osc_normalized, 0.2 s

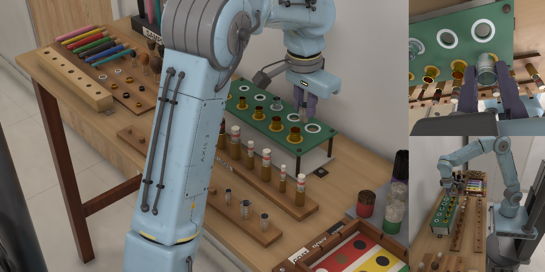R 517 152 133, 0 -1 -100, 0 -100 1, 21. Base. Camera -193 -477 765, 48 64 -60, 78 -63 -5

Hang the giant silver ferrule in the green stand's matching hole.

[0.109, -0.014, -0.093, 0.000, 0.000, 0.000, 0.58, 0.000, 0.000, 0.000]
